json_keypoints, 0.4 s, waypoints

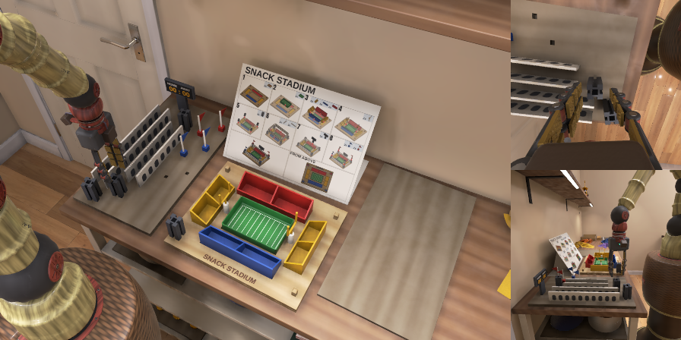R 402 201 130, 0 -2 -100, -97 -23 0, 48. Base. Camera -91 -569 1085, 55 34 -76, 51 -86 -1
{"arm": {"points": [402.1, 203.0, 249.9, 435.4, 208.6, 129.8, 368.9, 193.0, 130.1]}, "base": [0.0, 0.0, 0.000]}

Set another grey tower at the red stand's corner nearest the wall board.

{"arm": {"points": [403.0, 207.6, 201.8, 436.8, 213.9, 81.9, 369.9, 200.7, 81.7]}}
